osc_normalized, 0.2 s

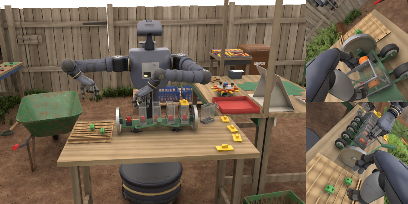R 422 -398 225, 0 0 -100, 3 100 0, 42, tips 15 18 124, 24 75 125, 6 75 125, -10 40 66, -21 39 60. L 463 -87 160, 1 0 -100, 3 100 0, 44, tips 14 -15 125, 25 -74 125, 7 -75 125, -10 -43 56, -22 -42 51. Base. Camera 2091 -179 750, -94 9 -33, 10 99 -1

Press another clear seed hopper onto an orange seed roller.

[0.000, 0.000, 0.000, 0.000, 0.000, 0.000, 0.14, 0.000, 0.000, 0.000, 0.000, 0.000, 0.000, 0.000, 0.000, 0.000, 0.000, 0.000, 0.000, 0.000, 0.000, 0.000, 0.000, 0.000, 0.004, 0.000, 0.000, 0.000, -0.36, 0.003, 0.067, 0.000, 0.000, -0.081, 0.000, -0.004, -0.081, 0.000, 0.001, 0.005, 0.025, 0.000, 0.009, 0.025, 0.000, 0.000, 0.000]
